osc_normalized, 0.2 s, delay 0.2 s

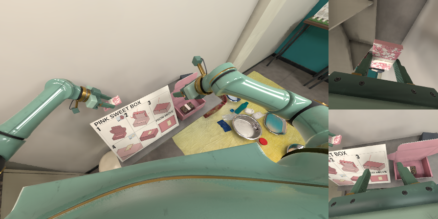R 409 -149 1153, 56 33 -76, 51 -86 1, 68. L 490 218 1038, 19 -54 -82, 93 37 -3, 54. Base. Head -10 58. Camera 91 -12 1528, 52 -9 -85, -17 -98 0

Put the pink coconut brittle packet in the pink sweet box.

[0.000, 0.000, 0.000, 0.000, 0.000, 0.000, -0.24, -0.084, -0.196, 0.237, 0.069, -0.046, -0.131, 0.12, 0.000, 0.000, 0.000, 0.000, 0.000]
